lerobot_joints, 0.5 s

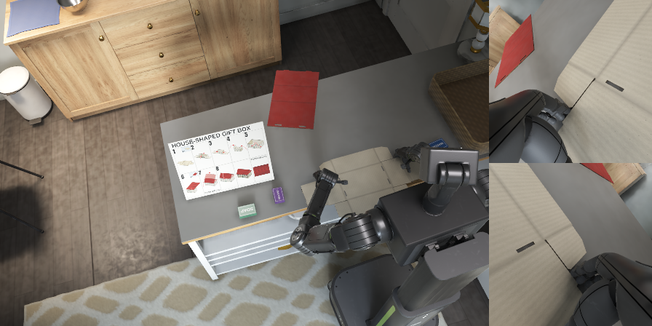R joints 3 28 -21 100 15 -66 17, 454 -234 760, -15 -9 -98, 98 11 -16, 81, tips 13 -11 103, 18 90 104, 4 87 105, -11 90 102, -23 88 86. L joints 21 29 -47 93 17 -66 31, 478 138 760, -15 11 -98, -96 23 17, 81, tips 13 10 103, 18 -89 104, 4 -88 105, -11 -90 102, -23 -86 87. Torso joints 773. Base. Camera -323 552 2518, 51 -6 -86, -30 -95 -12
{"right_j1.pos": 3.1, "right_j2.pos": 27.9, "right_j3.pos": -21.2, "right_j4.pos": 99.7, "right_j5.pos": 15.3, "right_j6.pos": -66.1, "right_j7.pos": 17.5, "right_grip.pos": 100, "right_thumb_x.pos": 12.8, "right_thumb_y.pos": -10.7, "right_thumb_z.pos": 103.2, "right_index_x.pos": 17.7, "right_index_y.pos": 89.5, "right_index_z.pos": 104.0, "right_middle_x.pos": 3.6, "right_middle_y.pos": 87.3, "right_middle_z.pos": 105.3, "right_ring_x.pos": -11.0, "right_ring_y.pos": 90.3, "right_ring_z.pos": 102.4, "right_little_x.pos": -23.3, "right_little_y.pos": 87.5, "right_little_z.pos": 85.9, "left_j1.pos": 20.8, "left_j2.pos": 28.6, "left_j3.pos": -47.4, "left_j4.pos": 93.5, "left_j5.pos": 17.1, "left_j6.pos": -65.6, "left_j7.pos": 31.3, "left_grip.pos": 100, "left_thumb_x.pos": 13.1, "left_thumb_y.pos": 10.2, "left_thumb_z.pos": 102.9, "left_index_x.pos": 17.6, "left_index_y.pos": -89.2, "left_index_z.pos": 104.2, "left_middle_x.pos": 3.8, "left_middle_y.pos": -88.2, "left_middle_z.pos": 105.2, "left_ring_x.pos": -10.6, "left_ring_y.pos": -90.0, "left_ring_z.pos": 102.4, "left_little_x.pos": -23.2, "left_little_y.pos": -86.4, "left_little_z.pos": 86.6, "t1.pos": 773.0, "forward.pos": 0.0, "left.pos": 0.0, "turn_left.pos": 0.0}

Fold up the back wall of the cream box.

{"right_j1.pos": 2.1, "right_j2.pos": 29.5, "right_j3.pos": -19.6, "right_j4.pos": 104.2, "right_j5.pos": 15.5, "right_j6.pos": -66.5, "right_j7.pos": 18.0, "right_grip.pos": 100, "right_thumb_x.pos": 12.9, "right_thumb_y.pos": -10.4, "right_thumb_z.pos": 103.5, "right_index_x.pos": 17.7, "right_index_y.pos": 89.2, "right_index_z.pos": 104.6, "right_middle_x.pos": 3.6, "right_middle_y.pos": 89.2, "right_middle_z.pos": 105.5, "right_ring_x.pos": -10.9, "right_ring_y.pos": 90.2, "right_ring_z.pos": 102.4, "right_little_x.pos": -23.1, "right_little_y.pos": 87.0, "right_little_z.pos": 86.0, "left_j1.pos": 20.3, "left_j2.pos": 30.6, "left_j3.pos": -46.1, "left_j4.pos": 98.3, "left_j5.pos": 15.9, "left_j6.pos": -66.2, "left_j7.pos": 32.4, "left_grip.pos": 100, "left_thumb_x.pos": 13.1, "left_thumb_y.pos": 11.2, "left_thumb_z.pos": 102.9, "left_index_x.pos": 17.7, "left_index_y.pos": -89.1, "left_index_z.pos": 104.2, "left_middle_x.pos": 3.8, "left_middle_y.pos": -89.8, "left_middle_z.pos": 105.2, "left_ring_x.pos": -10.5, "left_ring_y.pos": -89.3, "left_ring_z.pos": 102.4, "left_little_x.pos": -23.3, "left_little_y.pos": -87.3, "left_little_z.pos": 85.8, "t1.pos": 773.1, "forward.pos": 0.0, "left.pos": -0.2, "turn_left.pos": 0.0}
